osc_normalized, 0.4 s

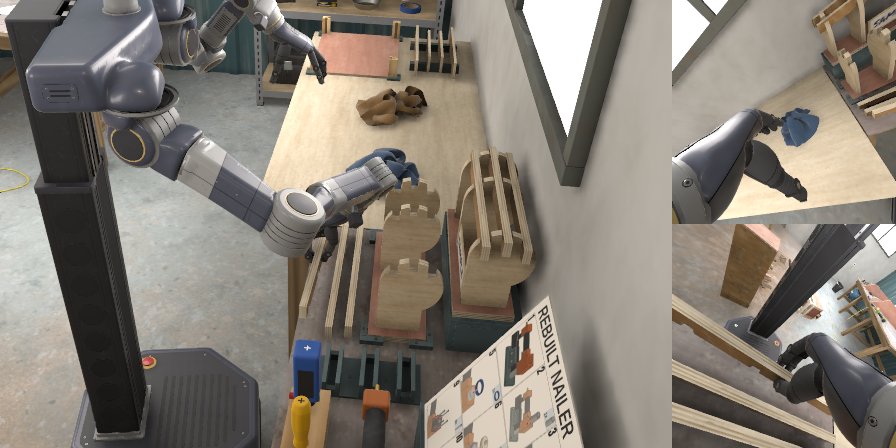R 398 -96 855, 0 0 -100, -97 25 0, 10, tips 15 34 124, 24 59 125, 6 59 125, -10 43 56, -22 42 51. L 372 288 1103, 0 0 -100, -100 0 0, 96, tips 15 12 123, 21 -106 124, 4 -106 125, -13 -107 122, -28 -104 102. Base. Camera 290 -1307 1816, 10 81 -58, 99 -10 3

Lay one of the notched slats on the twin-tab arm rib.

[-0.024, 0.005, 0.378, -0.004, 0.000, -0.588, 1.00, 0.000, 0.000, 0.000, 0.000, 0.000, 0.000, 0.000, 0.000, 0.000, 0.000, 0.000, 0.000, 0.000, 0.000, 0.000, 0.000, 0.000, 0.000, 0.000, 0.000, 0.000, -1.00, 0.000, 0.000, 0.000, 0.000, 0.000, 0.000, 0.000, 0.000, 0.000, 0.000, 0.000, 0.000, 0.000, 0.000, 0.000, 0.000, 0.000, 0.000]
